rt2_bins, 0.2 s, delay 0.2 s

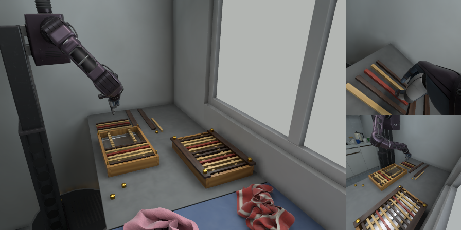R 304 -34 103, 0 1 -100, 16 99 1, 10, tips 12 23 104, 13 55 105, 6 36 62, -8 34 55, -18 33 50. Base. Camera -52 -1330 614, 47 80 -38, 86 -51 -1

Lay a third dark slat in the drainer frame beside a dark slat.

0 131 147 111 127 130 128 222 128 128 128 128 128 128 128 128 128 128 128 128 128 128 128 128 128 128
